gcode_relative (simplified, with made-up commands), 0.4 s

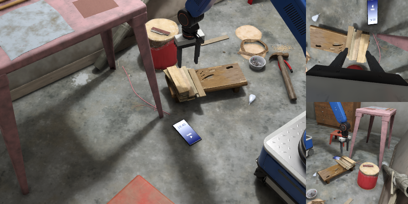R 351 -798 249, 0 1 -100, 96 -29 0, 72. Camera 1266 248 1556, -37 -54 -75, -82 58 -1

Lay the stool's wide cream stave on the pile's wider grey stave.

M2
